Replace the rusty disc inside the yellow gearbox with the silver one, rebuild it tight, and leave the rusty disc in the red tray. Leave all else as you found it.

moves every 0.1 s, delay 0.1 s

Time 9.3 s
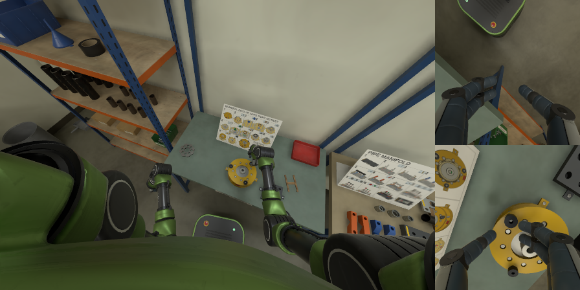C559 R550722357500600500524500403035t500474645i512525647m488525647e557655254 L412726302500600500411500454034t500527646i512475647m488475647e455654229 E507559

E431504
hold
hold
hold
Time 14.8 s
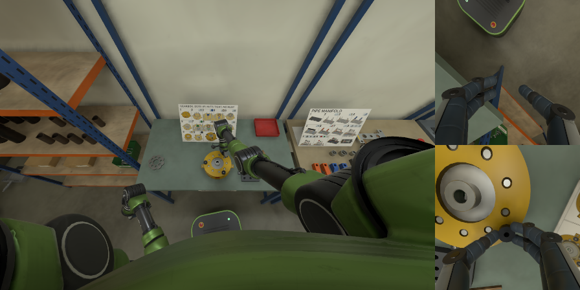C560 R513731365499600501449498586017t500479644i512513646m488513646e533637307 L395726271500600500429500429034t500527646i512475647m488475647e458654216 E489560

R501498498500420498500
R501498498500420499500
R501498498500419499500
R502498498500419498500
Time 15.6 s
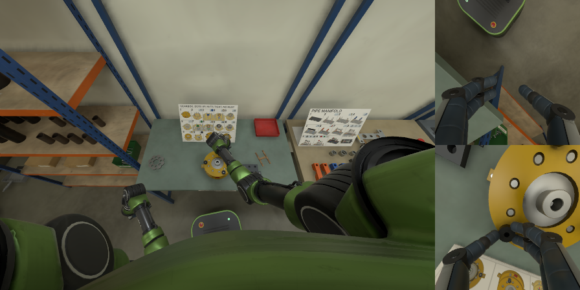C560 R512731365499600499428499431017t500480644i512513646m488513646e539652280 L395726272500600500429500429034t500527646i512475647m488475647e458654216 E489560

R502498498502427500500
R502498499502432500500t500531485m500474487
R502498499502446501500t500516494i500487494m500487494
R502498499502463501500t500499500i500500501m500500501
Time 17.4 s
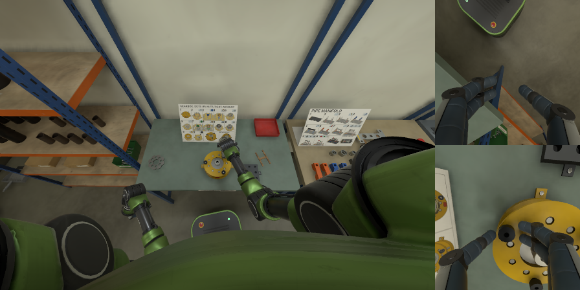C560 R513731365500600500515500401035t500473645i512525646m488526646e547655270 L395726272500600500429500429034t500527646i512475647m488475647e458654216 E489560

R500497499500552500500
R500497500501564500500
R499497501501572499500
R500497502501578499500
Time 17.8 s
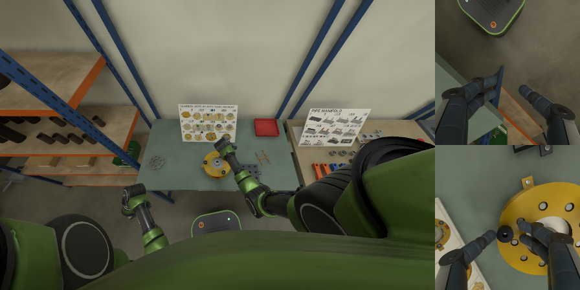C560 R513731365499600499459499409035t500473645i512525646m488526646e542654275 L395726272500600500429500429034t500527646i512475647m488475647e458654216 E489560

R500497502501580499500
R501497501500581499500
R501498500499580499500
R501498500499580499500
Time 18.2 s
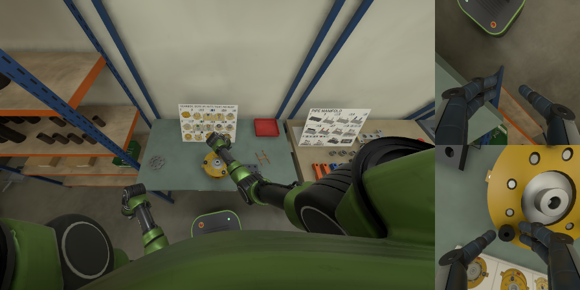C560 R512730365498600501407499463035t500473645i512525646m488526646e536650285 L395726272500600500429500429034t500527646i512475647m488475647e458654216 E489560

R501498499498580499500
R501498499498581499500
R502497498498581500500
R502497498498581500500
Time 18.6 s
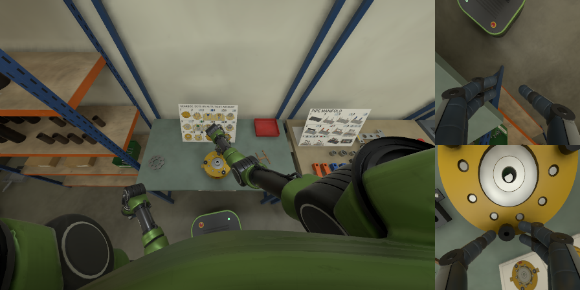C560 R512730366499600502413499549035t500473645i512525646m488526646e531641301 L395726272500600500429500429034t500527646i512475647m488475647e458654216 E489560

R502498498498581501500
R502498498498581501500
R501498498499581502500
R501499498499581502500
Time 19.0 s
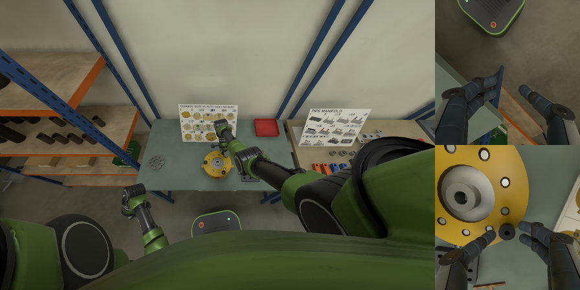C560 R513730365502600501495499600035t500473645i512525646m488526646e537638307 L395726271500600500429500429034t500527646i512475647m488475647e458654216 E489560

R500499498500581502500
R500499498500581502500
R500499497500581502500
R499498497501581503500
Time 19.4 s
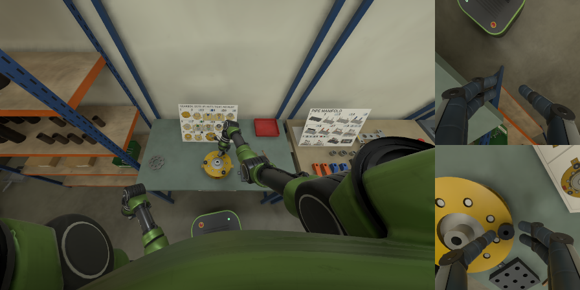C560 R513730365502600501567498574035t500473645i512525646m488526646e542644299 L395726272500600500429500429034t500527646i512475647m488475647e458654216 E489560

R499499498501581503500
R499499498502581502500
R499500499502579502500
R498500499502574502500
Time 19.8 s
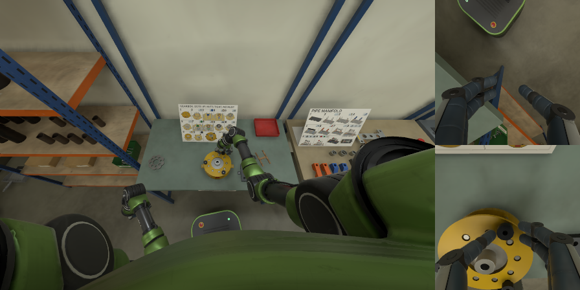C560 R513730365502600499600498494035t500473645i512525646m488526646e547652283 L395726272500600500429500429034t500527646i512475647m488475647e458654216 E489560

R498501500503568502500
R498500500503555502500i500496500m500496500
R498500500503538501500
R499499500502522501500i500496500m500496500
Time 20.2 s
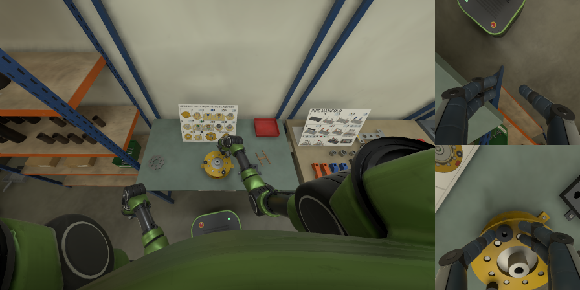C560 R513731365501600498567498426035t500473645i512525646m488525646e548655272 L395726272500600500429500429034t500527646i512475647m488475647e458654216 E489560

Ri500496500m500496500
R500499500i500496500m500496500
Ri500496500m500496500
Ri500496500m500496500
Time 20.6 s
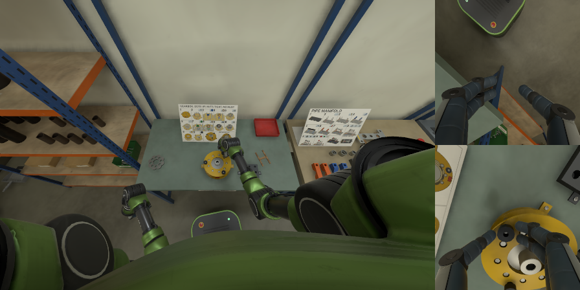C560 R513731365500600500552500414029t500473645i512519646m488520646e548655270 L395726272500600500429500429034t500527646i512475647m488475647e458654216 E489560

Ri500496500m500496500
Ri500496500m500496500
Ri500496500m500496500
Ri500501500m500495500
R500499500t500504499i500497499m500497499
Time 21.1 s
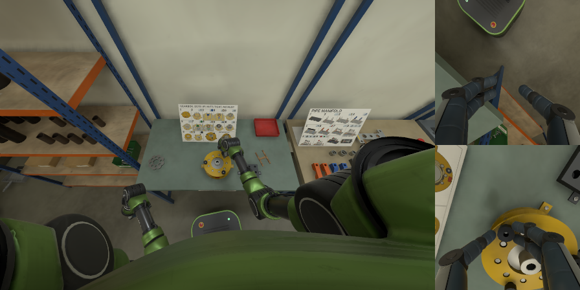C560 R513731365500600500552500414025t500473645i512515647m488515647e548655270 L395726272500600500429500429034t500527646i512475647m488475647e458654216 E489560

Rt500516495i500488495m500489495
Rt500528488i500479490m500480490
Rt500532483i500474486m500474486
Rt500525489i500479490m500479490
R501498500t500519492i500482492m500483492
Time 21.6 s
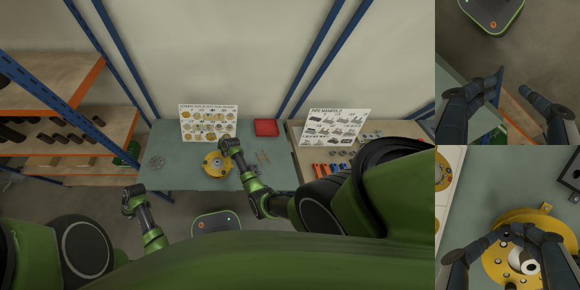C560 R513731365500600500552500414017t500479643i512513645m488513645e548655270 L395726272500600500429500429034t500527646i512475647m488475647e458654216 E489560

R501498500501496500500
R501498500500481500500
R501498500500464500500t500521491i500481491m500481491
R501498500500448500500t500526488i500477489m500478489
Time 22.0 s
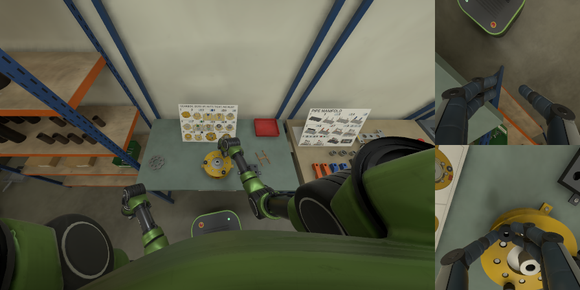C560 R513731365500600500556500417018t500478643i512513646m488513645e548655271 L395726272500600500429500429034t500527646i512475647m488475647e458654216 E489560

R501498500501435501500t500529486i500475487m500476488
R501498500501427501500
R501498500500422502500i500475487
R500498501500419502500
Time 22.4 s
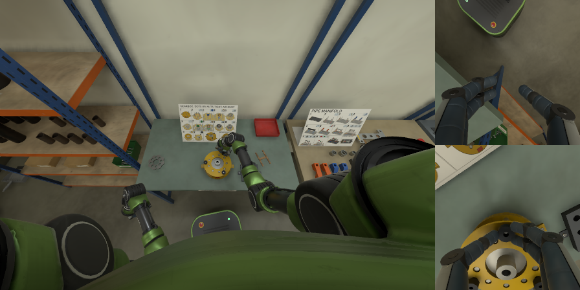C560 R513731365502600500594498467017t500479643i512513645m488512645e548653278 L395726272500600500429500429034t500527646i512475647m488475647e458654216 E489560

R500498500499419502500
R500498500499419501500
R499498500498419501500
R499498499498419500500
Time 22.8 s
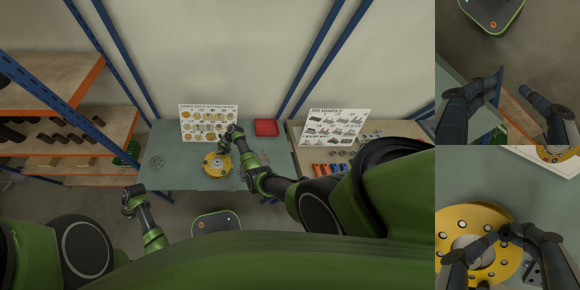C560 R513731366501600502585498553017t500479643i512513645m488512645e545647294 L395726272500600500429500429034t500527646i512475647m488475647e458654216 E489560

R499498499498419500500
R500498498498419500500
R500498498498418500500
R500498497498418499500
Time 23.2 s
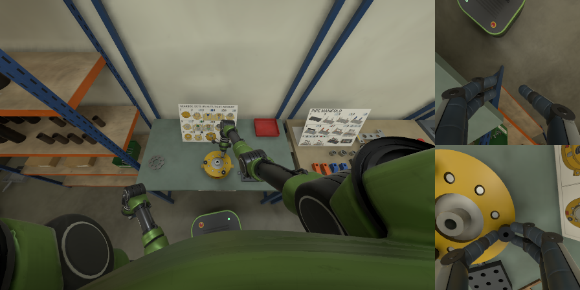C560 R513731366500600502512498599017t500479643i512513645m488511645e537638307 L395726272500600500429500429034t500527646i512475647m488475647e458654216 E489560

R500498497499419499500
R500498497499419498500
R501498497500419498500
R501498497500419498500
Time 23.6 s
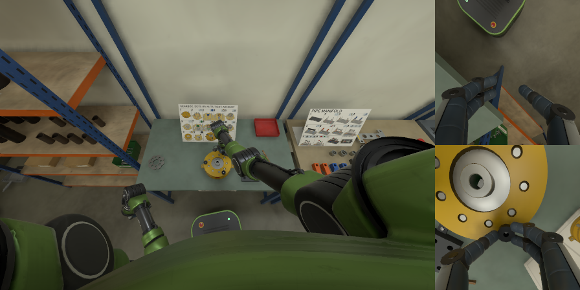C560 R512731366499600501422498562017t500479643i512513645m488512645e531640302 L395726271500600500429500429034t500527646i512475647m488475647e458654216 E489560

R502498497500420499500
R502498497500420499500
R502498497501419499500
R502498498502419499500
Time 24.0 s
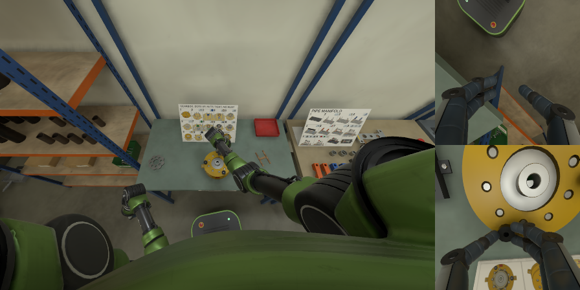C560 R512731365498600499401498489017t500479643i512513645m488512645e534646291 L395726272500600500429500429034t500527646i512475647m488475647e458654216 E489560

R503498498502419499500
R503498498502422499500
R503498499502427500500
R503498499502433500500t500526488i500477489m500479490
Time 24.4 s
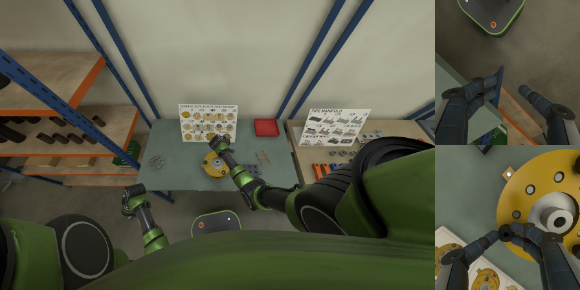C560 R512731365500600498456498410017t500479643i512513645m488512645e543654274 L395726272500600500429500429034t500527646i512475647m488475647e458654216 E489560

R503498500502447501500t500512496i500489496m500490496
R502498500502464501500t500499500i500501500m500501500
R502498500502480501500t500498500i500502500m500501500
Rt500497500i500502500m500502500
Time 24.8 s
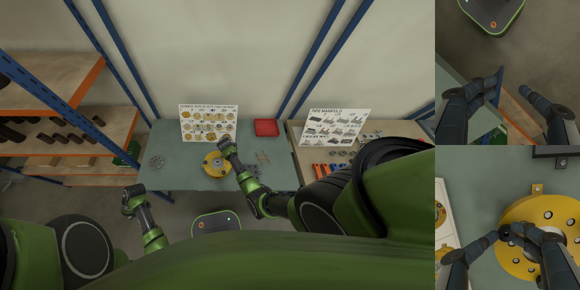C560 R513731365501600499508499400019t500478643i512514646m488513646e546655270 L395726272500600500429500429034t500527646i512475647m488475647e458654216 E489560

Rt500497500i500503500m500502500
Rm500502499
Rt500499500
R500500499t500503500
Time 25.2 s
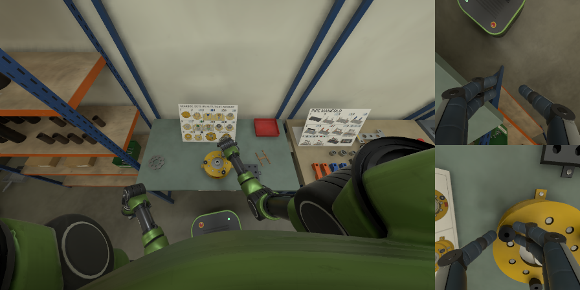C560 R513730365501600500516500401027t500474644i512518646m488518646e547655270 L395726272500600500429500429034t500527646i512475647m488475647e458654216 E489560

Rt500505499
Rm500499499
Rt500502500m500499500
R500500499
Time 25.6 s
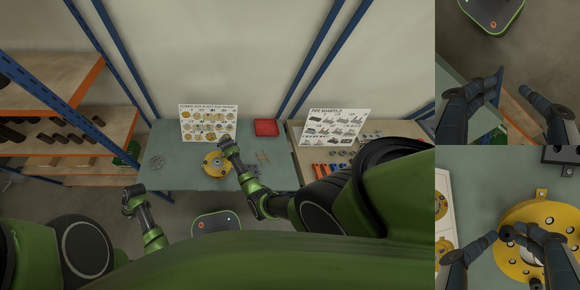C560 R513731365500600500515500401023t500478643i512518646m488518646e547655270 L395726272500600500429500429034t500527646i512475647m488475647e458654216 E489560

Rt500502500
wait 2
R500499498500518500500
R500498498500535500500m500498500
R500497498500552500500m500499500
R500497499500564500500t500503499
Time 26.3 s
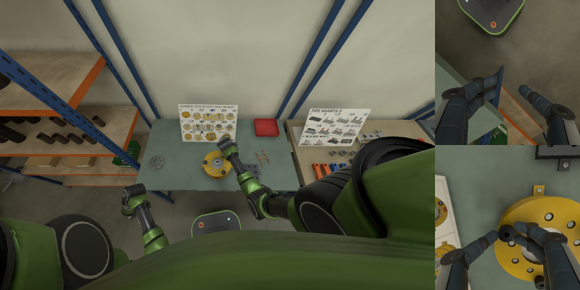C560 R512731365500600500501500400024t500477644i512518646m488517646e546655270 L395726272500600500429500429034t500527646i512475647m488475647e458654216 E489560

R500497500500572500500
R500497501501578499500t500504499
R500497501501580499500
R500497500500581498500t500504499
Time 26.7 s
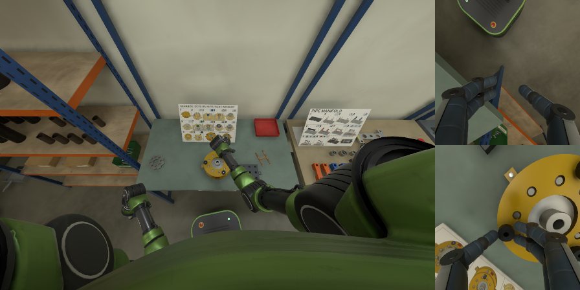C560 R512730365499600499425499434023t500477643i512518646m488517646e538651282 L395726272500600500429500429034t500527646i512475647m488475647e458654216 E489560

R500498500500580499500t500504499
R501498499499580499500
R501498499499580499500
R501498499498581500500
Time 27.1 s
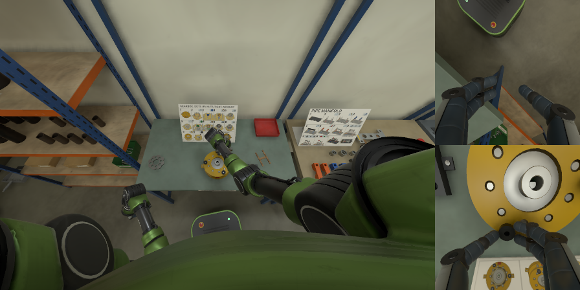C560 R512730365499600502402499518022t500478643i512518646m488517646e532643297 L395726272500600500429500429034t500527646i512475647m488475647e458654216 E489560

R501498499498581500500t500503499
R501498499498581500500
R501498499499580500500
R501498499499580501500
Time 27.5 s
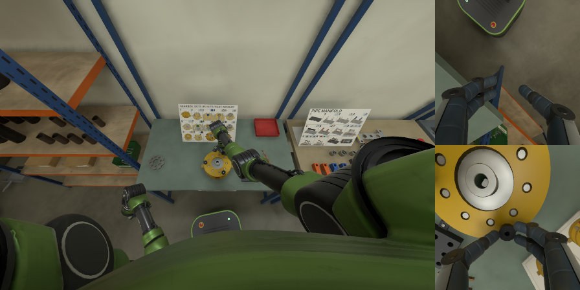C560 R512730365500600501443499582022t500479643i512518646m488517646e532638306 L395726272500600500429500429034t500527646i512475647m488475647e458654216 E489560

R501498499499580501500
R501498499499581501500
R501499498499581501500t500502499
R501499498500581501500
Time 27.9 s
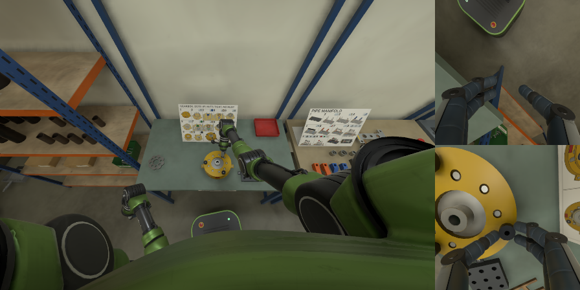C560 R512730366501600501539499592021t500479643i512518646m488517646e541642303 L395726272500600500429500429034t500527646i512475647m488475647e458654216 E489560

R501499498500580501500t500501500
R501499498501580501500
R501500498501580501500
R500501498501581501500t500501500
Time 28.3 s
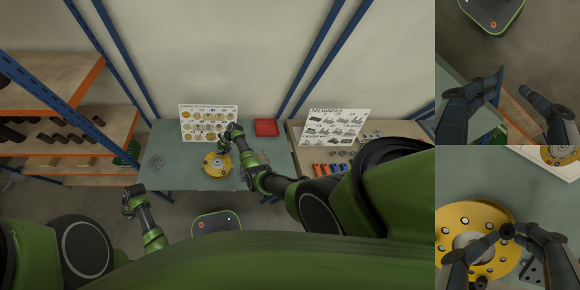C560 R513730365502600500596498527021t500479643i512518646m488517646e546650287 L395726272500600500429500429034t500527646i512475647m488475647e458654216 E489560

R500502498501579501500t500501500
R500502499502574501500t500501500
R501502500503568501500t500498501m500501501
R500502500503554500500t500495503i500496501m500497501
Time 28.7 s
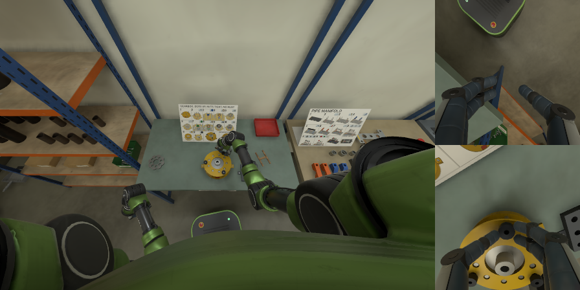C560 R513730365501600498583498444022t500479643i512518646m488517646e548654274 L395726272500600500429500429034t500527646i512475647m488475647e458654216 E489560

R501502500502537500500
R501501500502521500500i500495500m500495500
Rt500499500m500495500
R500499499t500509497i500493497m500494497
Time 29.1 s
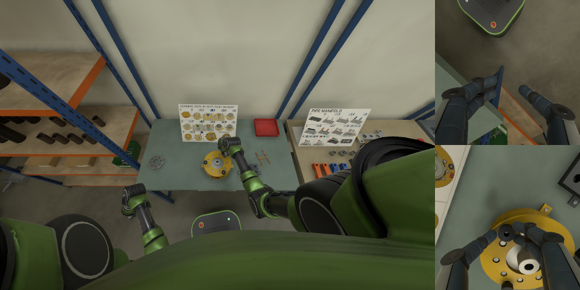C560 R513731365500600499553500415024t500474646i512515647m488515647e548655270 L395726272500600500429500429034t500527646i512475647m488475647e458654216 E489560

Rt500523491i500483493m500484493
Rt500533484i500475487m500475487
Rt500533483i500474486m500474486
Ri500473486m500473486
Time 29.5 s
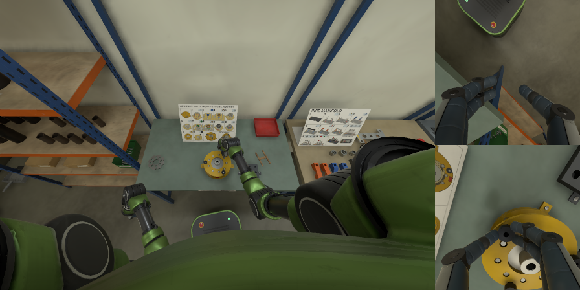C560 R513731365500600500552500414017t500479644i512513646m488513646e548655270 L395726272500600500429500429034t500527646i512475647m488475647e458654216 E489560

hold
hold
R500497500
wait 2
R500497499500483500500
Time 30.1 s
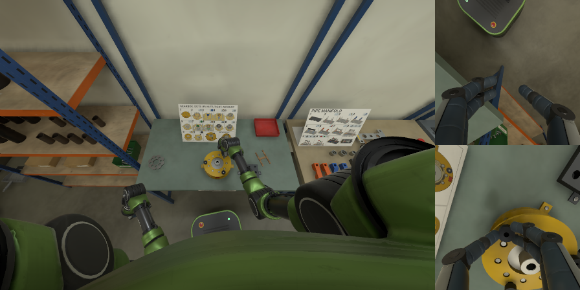C560 R513731365500600500552500415017t500479644i512513646m488513646e548655270 L395726272500600500429500429034t500527646i512475647m488475647e458654216 E489560

R500497499500465500500
R501497499500448500500
R501497499501436501500
R500497500501428501500
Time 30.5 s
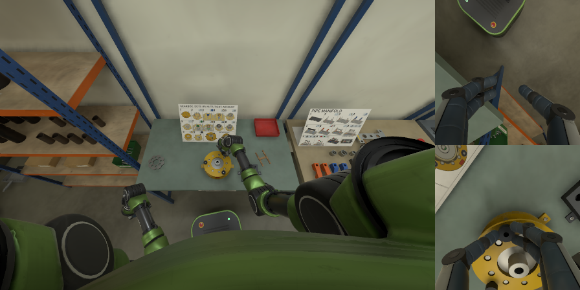C560 R513731365501600499580498440017t500479644i512512646m488513646e548655272 L395726272500600500429500429034t500527646i512475647m488475647e458654216 E489560

R500497500500423502500
R500497500500420502500
R500497499499419502500
R499497499499419501500
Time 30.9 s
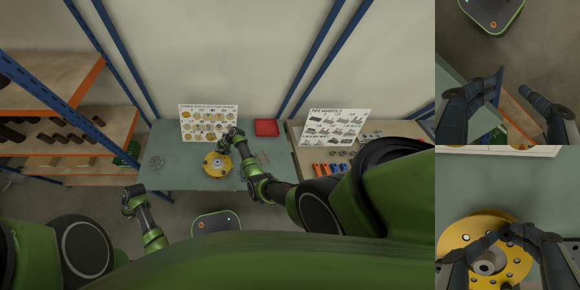C560 R513731365501600501598499520017t500479644i512513646m488513646e547651285 L395726272500600500429500429034t500527646i512475647m488475647e458654216 E489560

R499497499499419500500
R500497498499420500500
R500497498498420500500
R500497498498420499500
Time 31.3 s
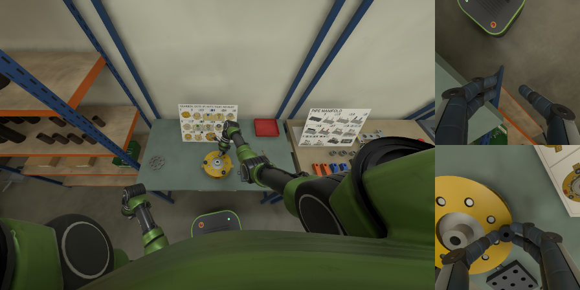C560 R513731366500600502535498594017t500479644i512513646m488513646e540641304 L395726272500600500429500429034t500527646i512475647m488475647e458654216 E489560

R500497498499419499500
R500497497499419499500
R500497497499419499500
R501497497499420498500
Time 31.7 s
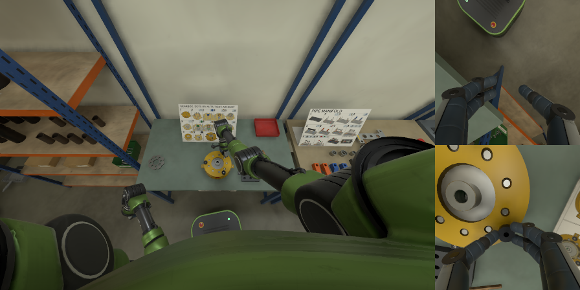C560 R513731365499600501449498586017t500479644i512513646m488513646e533637307 L395726271500600500429500429034t500527646i512475647m488475647e459654215 E489560

R501497498500420498500
R501497498500420499500
R501497498500419499500
R502497498500419499500
